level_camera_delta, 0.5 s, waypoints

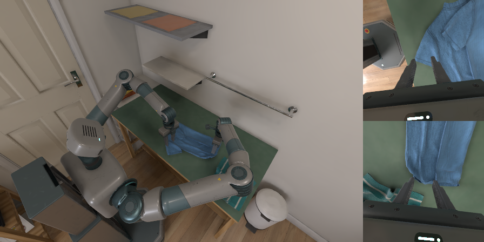R 240 919 611, -3 100 3, 46 -2 89, 54. L -65 892 642, -1 100 0, 71 0 70, 44. Base. Camera 995, 1 73 68, 100 -2 0

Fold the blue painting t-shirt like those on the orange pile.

R464500494499497504488 L502521493501463500500 B500501500
